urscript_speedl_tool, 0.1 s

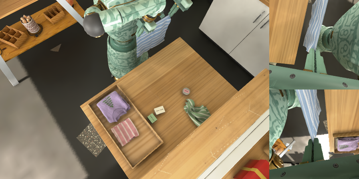R 15 716 591, -36 93 -4, 60 20 -78, 2. L 208 716 734, -39 92 -6, -61 -21 77, 2. Base. Camera 1011, -1 94 34, 100 1 0

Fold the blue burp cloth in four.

speedl(in_tool([0.027, 0.011, 0.079, 0.11, -0.01, -0.03]), a=5) # right
rq_move(253) # right
speedl(in_tool([-0.026, -0.011, 0.081, -0.06, -0.05, -0.04]), a=5) # left
rq_move(247) # left
set_base([0.000, 0.000, 0.00])
